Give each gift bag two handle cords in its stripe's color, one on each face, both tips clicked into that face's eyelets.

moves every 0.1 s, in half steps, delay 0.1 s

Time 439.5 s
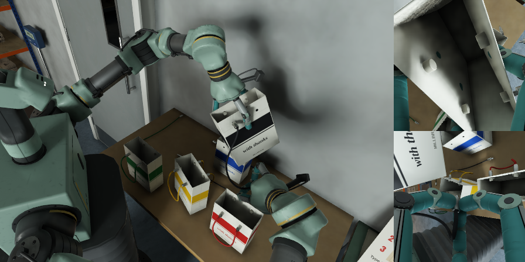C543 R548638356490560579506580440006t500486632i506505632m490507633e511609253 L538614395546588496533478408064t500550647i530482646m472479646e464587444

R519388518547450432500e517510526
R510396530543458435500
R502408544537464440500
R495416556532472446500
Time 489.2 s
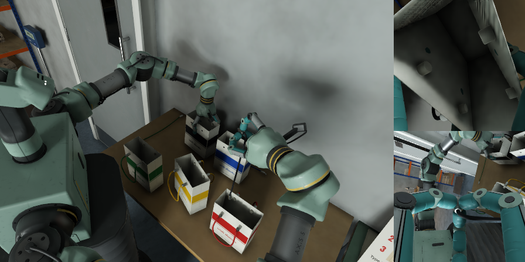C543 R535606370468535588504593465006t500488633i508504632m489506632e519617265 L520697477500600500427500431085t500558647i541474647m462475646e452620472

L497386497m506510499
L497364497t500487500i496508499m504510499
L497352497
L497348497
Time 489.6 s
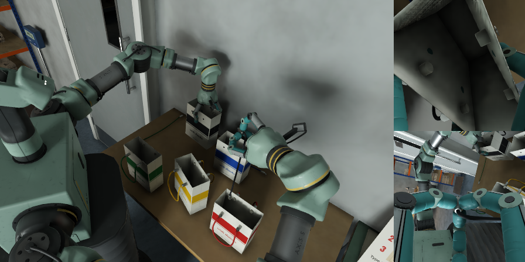C543 R535606370467535588504593465006t500488633i508504632m489506632e519617265 L520678477500600500427500431080t500555646i539476646m464477646e450610471

L496350494500496500500
L500350478500488496500e506422459
L505348457499478491500
L510346422497464486500
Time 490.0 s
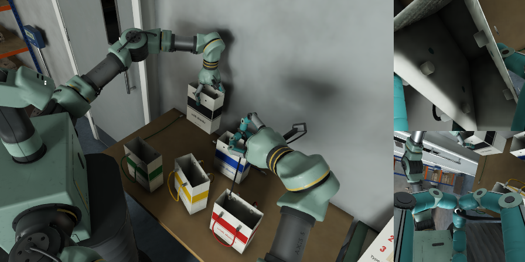C543 R535606370468535588504593465006t500488633i508504632m489506632e519617265 L521653476501600500430501428078t500553647i539477646m464479646e449596467

L514352391495450481500
L519372367490438477500
L521398357487432473500
L522434354484430474500
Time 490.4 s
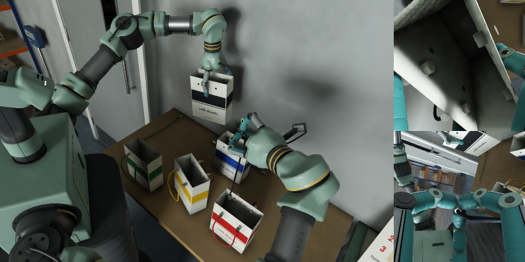C543 R535606370467535588504593465006t500488633i508504632m489506632e519617265 L524628457513599499455505411077t500553647i538478646m464479646e446582460

L522464354481430473500
L522486354478430474500t500490499i498505500m504507499
L522494354474430472500
L521496356472434474500
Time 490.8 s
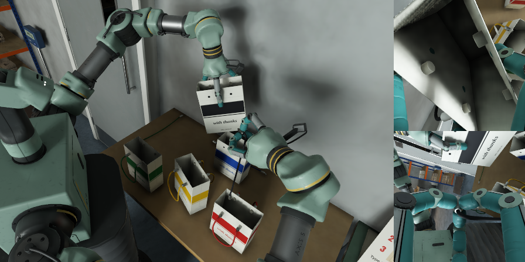C543 R535606370468535588504593465006t500488633i508504632m489506632e519617266 L529622432530595498495499400076t500552647i538478646m464480646e445578457

L522492360471440475500
L520484375476452480500
L521476390482464486500
L521468411489478491500
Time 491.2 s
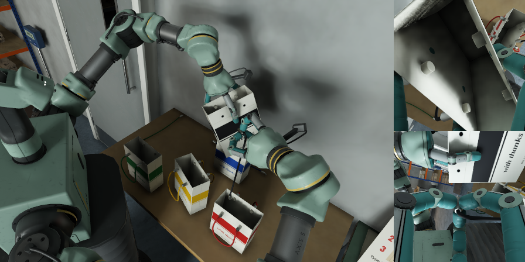C543 R535606370467535588504593465006t500488633i508504632m489506632e519617266 L534621408544590496527483405076t500552647i538478647m464480646e450577452

L519464430
L513468451
L506474468
L502484484498500499500t500490499i499505499m504507499
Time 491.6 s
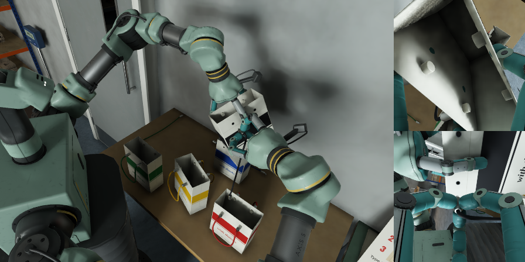C543 R535606370468535588504593465006t500488633i508504632m489506632e519617266 L538616396546589496533479408076t500552647i538478647m464480646e455573443

hold
hold
hold
hold
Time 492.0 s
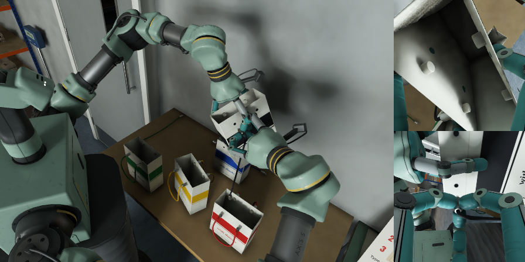C543 R535606370468535588504593465006t500488633i508504632m489506632e519617266 L538614394546588496533478408076t500551646i539478646m464480646e456573440

hold
hold
L495496502
L494496504
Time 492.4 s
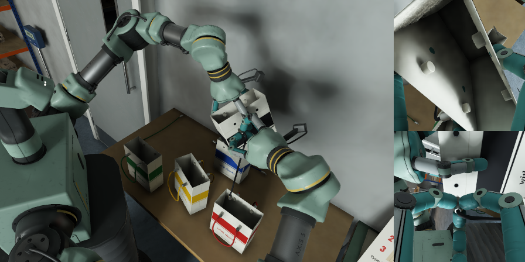C543 R535606370468535588504593465006t500488633i508504632m489506632e519617265 L538614394546588496533478408076t500551646i539478646m464480646e456573440

hold
hold
hold
hold
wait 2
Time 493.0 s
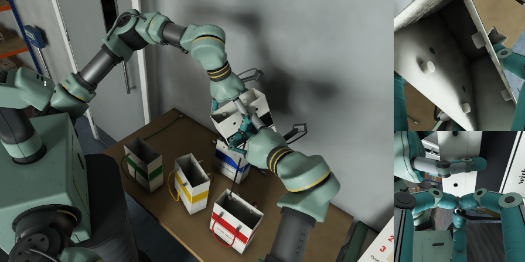C543 R535606370468535588504593465006t500488633i508504632m489506632e519617265 L538614395546588496533478408076t500551646i539478646m464480646e455573441

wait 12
R496498505502500501500
R494500510504500501500
R493502519506498502500
R490502524507498503500
R491502527507498503500
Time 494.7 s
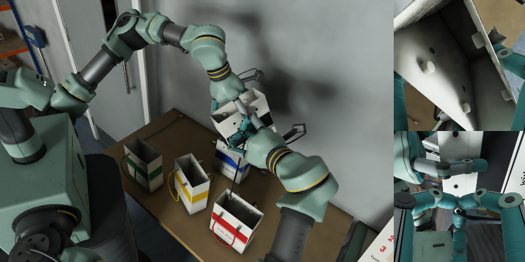C543 R535606371467533589503594466006t500488633i508504632m489506632e519618266 L538614395546588496533478408076t500551646i539478646m464480646e455573441

R490502526507500503500
R492502520
R492500514
R491500511i477488477m522485478
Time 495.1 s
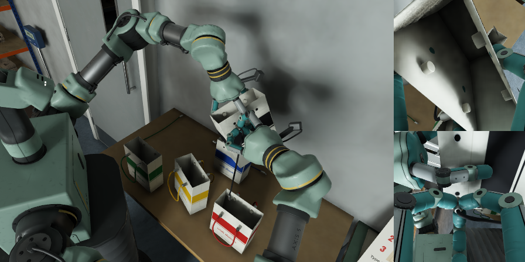C543 R534607375466528590501595470006t500488633i508504632m489506632e520621268 L538614395546588496533478408076t500551646i539478646m464480646e455573441

R492500510
R492500510
hold
hold
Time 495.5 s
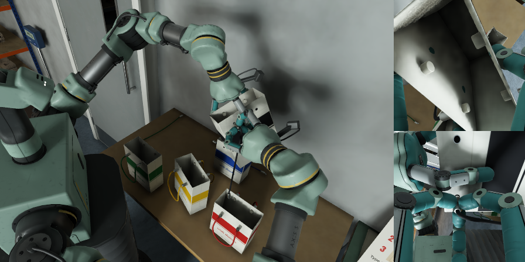C543 R533607377466528590501596470006t500488633i508504632m489506632e521621269 L538614395546588496533478408076t500551646i539478646m464479646e455573441

hold
hold
R494498504 L496498500500498500500
R494500509 L494498500500496500500i498504500m505508499
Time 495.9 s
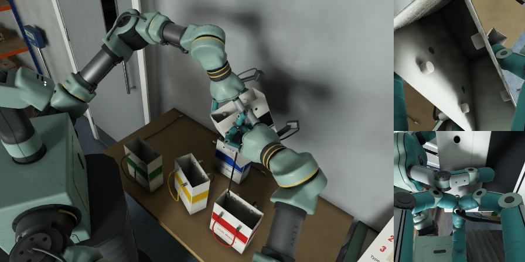C543 R533607377466528590501596470006t500488633i508504632m489506632e521621269 L538614395546588495533478408076t500551646i539478646m464479646e455573441

R492500514 L493498501497494501500
R490502520 L491498501496492500500t499484498i492507498m510512496
R487502523 L491498501496490500500e499498497
R485504526 L491500501496488500500
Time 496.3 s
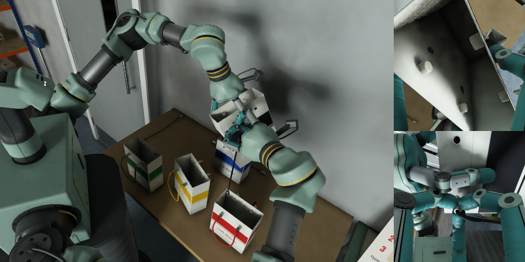C543 R533608378466528590501596471006t500488633i507504632m489506632e521621270 L538615395546589496536477409075t500549646i540477647m465477646e455573441

R484506528 L490498498496488500500t499489499m507515497
R484506528 L491498496494488500500
R484506528 L492496493496490500500t500489499i492509499
R484506528 L495496491497492501500t500491499i487509498m510512497
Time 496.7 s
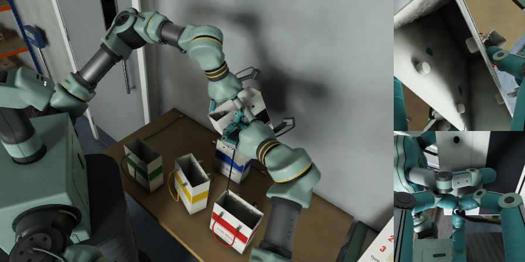C543 R532608381466528590501596471006t500488633i507504632m488506632e521621271 L537615396546588496541474412074t500546646i539475646m466474646e454572442

R485506526i478488479m524487479
hold
R489504517
hold
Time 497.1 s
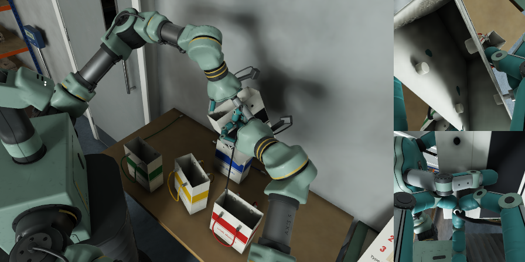C543 R531609383466528590501596471007t500488632i507504631m488506632e522621273 L536615397546588495543473414073t500544646i538474646m468472645e454573443

hold
hold
hold
hold
